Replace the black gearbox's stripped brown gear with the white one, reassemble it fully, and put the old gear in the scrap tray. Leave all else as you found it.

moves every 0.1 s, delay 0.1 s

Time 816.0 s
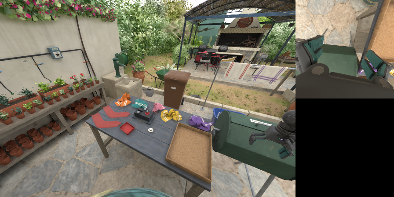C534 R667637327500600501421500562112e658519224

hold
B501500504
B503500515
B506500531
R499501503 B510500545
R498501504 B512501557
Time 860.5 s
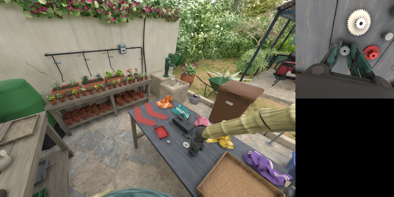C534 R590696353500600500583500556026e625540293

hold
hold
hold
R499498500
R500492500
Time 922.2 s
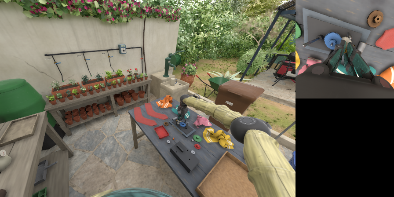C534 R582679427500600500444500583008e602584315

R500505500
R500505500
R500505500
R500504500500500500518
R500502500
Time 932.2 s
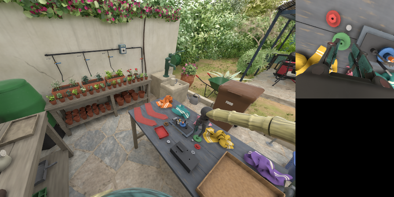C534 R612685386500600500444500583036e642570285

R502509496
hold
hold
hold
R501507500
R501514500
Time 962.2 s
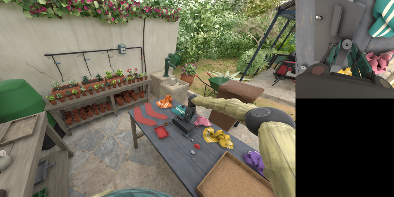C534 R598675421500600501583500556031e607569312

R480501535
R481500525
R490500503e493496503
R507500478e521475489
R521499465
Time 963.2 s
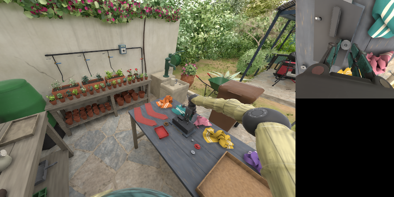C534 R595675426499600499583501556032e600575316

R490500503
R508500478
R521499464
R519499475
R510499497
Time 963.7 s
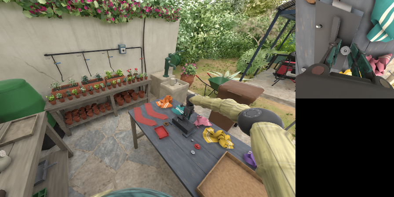C534 R597675421500600500583500556031e608568311

R494500519e480514511
R485500529
R486500521
R493500507501500499486
R498500501
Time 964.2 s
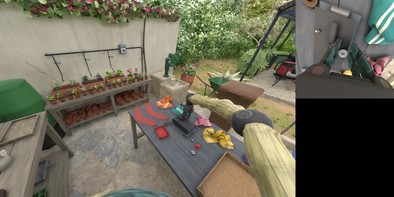C534 R593675428500600499583501556031e599574316

hold
R499500501
hold
hold
R500500502501510500500
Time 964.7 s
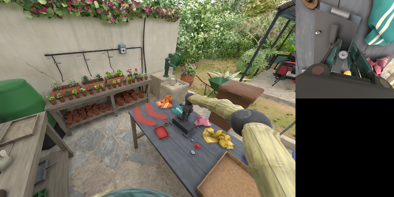C534 R593675428500600499583500556027e599574316

R501500502501520500500
R502500502501525500500
R500500500500497500500
hold
R499500499
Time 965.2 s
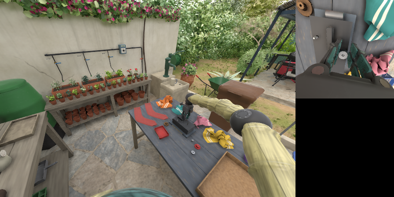C534 R593675428500600500588500547028e599574316

hold
hold
R500500499500500500510
R500499499500500500503
R500493500
R500487499
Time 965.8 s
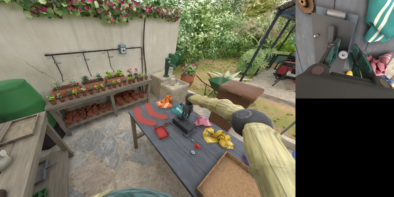C534 R593674428500600500588500547031e600573316

R499481493
R499478484499499500509
R499483468e525460481
R498492453500498500500e532455475
R498499443e534457471
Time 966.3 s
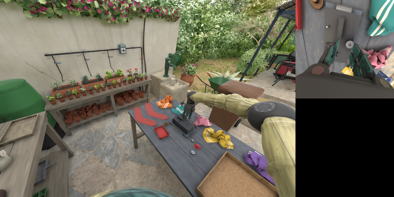C534 R592666412501600500587499549040e610556308

R498503440499498501500e530462471
R498510440499497501500e527471473
R497516442499497501500e523479476
R497522444499498501500
R498526445499498500500
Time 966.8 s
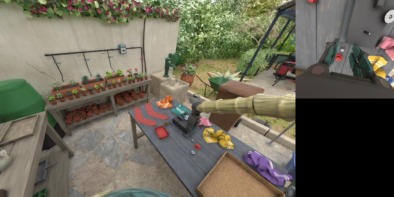C534 R591672384500600501585500553040e623541295

R497528446499498500500
R497528446499498501500
R498525452499498501500e506494492
R498521459499498500500e502495496
R498515472e501497498
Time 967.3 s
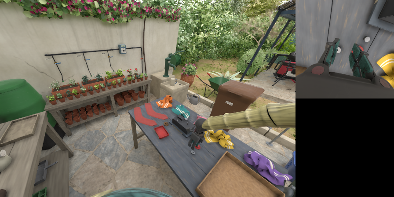C534 R590686357500600500583500556040e627537290

R499509483
R500504492
hold
hold
hold
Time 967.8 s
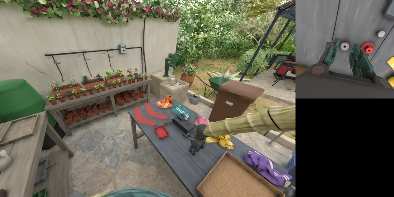C534 R590689353500600500583500556040e628537289

R499507500
R499514500
R499516500
R500514500
R501509500
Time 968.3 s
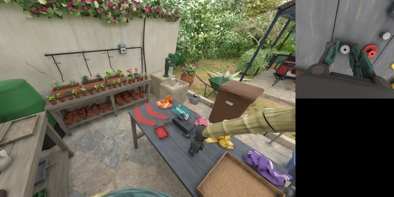C534 R589695353500600499583500556040e627541292

R500504500
hold
hold
R500500500500500500480
hold
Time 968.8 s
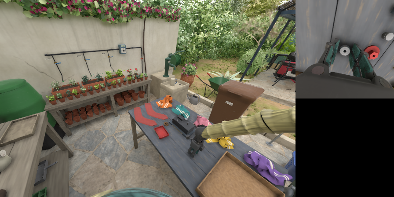C534 R590696353500600499583500556033e627542292

hold
hold
hold
R500499500500500500493
R500499500500500500504
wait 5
R500500499
hold
hold
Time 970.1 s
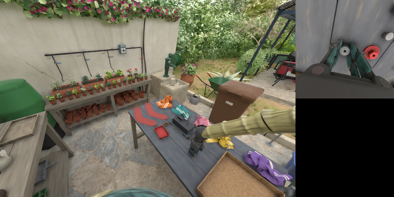C534 R590696352500600499583500556026e627542292

hold
R500493501
R499486504
R497477514
R494471527e495490500
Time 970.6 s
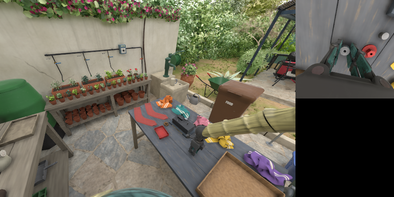C534 R589691355500600500583500556026e627539291

R490469541
R487471549
R486475554
R487478555
R487481557e478515522
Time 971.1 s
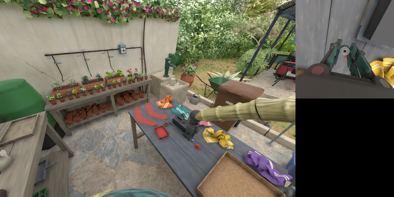C534 R583675384500600499583501556026e621542297

R486485558e474518524
R485489559e471523526
R485492557e469526526
R487494553
R489497546
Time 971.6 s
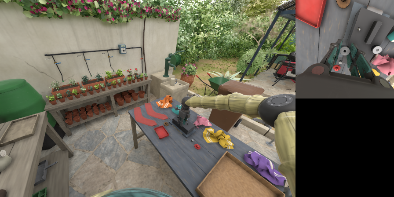C534 R576670411499600498583502556026e605555311

R492501532
R495504519
R499503508
hold
hold
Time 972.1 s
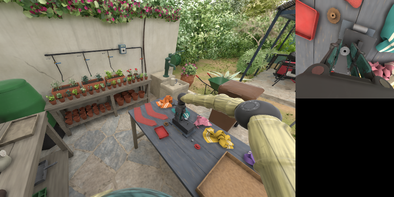C534 R573671421500600499583501556026e598563315

R500500500
hold
hold
R499500500
R499502500
R499504500
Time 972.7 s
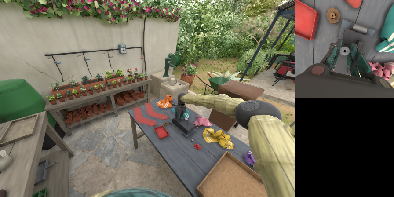C534 R573671421500600499583500556026e598563316

R500505500
R500505500
R500505500
R500505500
R500505500
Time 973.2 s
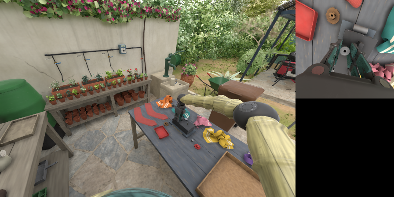C534 R573674422500600499583500556026e598566316

R500505499500500500510
R500503499500500500505
R500500500
hold
hold
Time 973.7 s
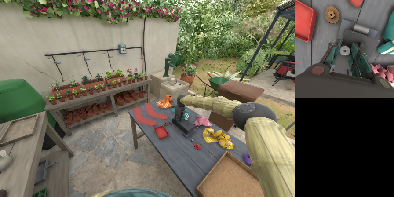C534 R573676422500600499583501556031e598567316

hold
R498500498
R498499494
R504499487
R509499481
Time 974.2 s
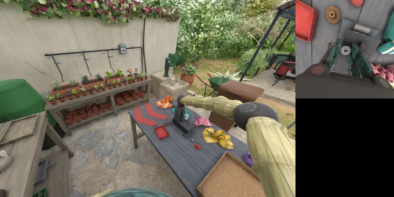C534 R574676419500600500583500556032e600564314

R511499487
R507500501
R492500522e480516511
R479501535e463523518
R480501525
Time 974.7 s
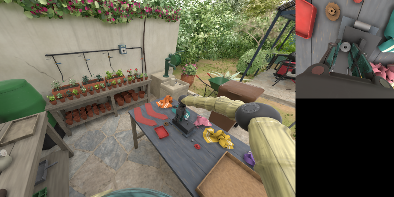C534 R573675424499600498583501556032e595568318

R489500504
R507499478
R521499464501500500500
R520499474
R510499496
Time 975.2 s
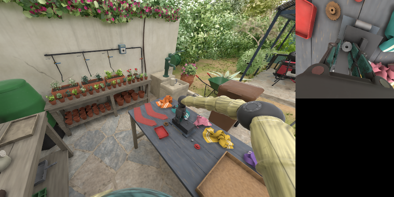C534 R576676417500600500583500556031e602562314

R492500522
R479501536
R480500525
R490500503
R508500477e519479490
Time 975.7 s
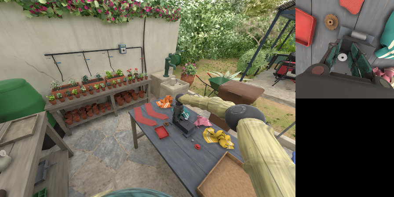C534 R570676425500600499583500556032e594569317

R520499465e532472483
R519498475e524482487
R510498496
R493500521
R479501535
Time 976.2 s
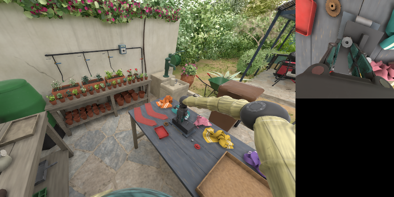C534 R574675422500600499583501556032e600565315

R480501525
R490500503
R507499478
R520499465
R520499475
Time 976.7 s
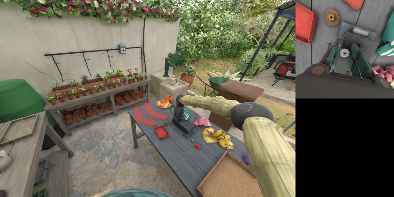C534 R574676419500600500583499556032e600564314

R511499496e506498497
R492500522e479513511
R479500536
R480500525
R490500503
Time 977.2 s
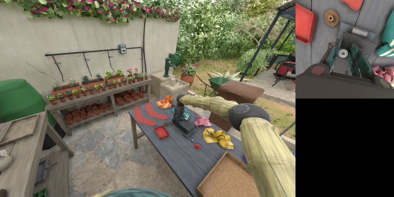C534 R571676426500600499583501556031e593570318

R508500478
R520499465
R520499475
R510499496
R492499522
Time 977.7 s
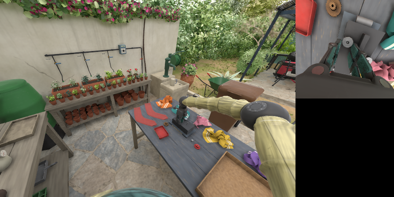C534 R577676417500600500583500556032e602563314

R479500536
R480500525
R490500503
R509499478e519480490
R521499465e532472483
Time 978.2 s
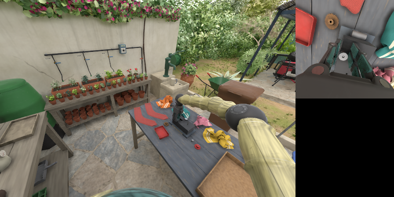C534 R572676422500600500583500556031e596567316

R519499475
R510499497
R492500522
R479501536
R480501525
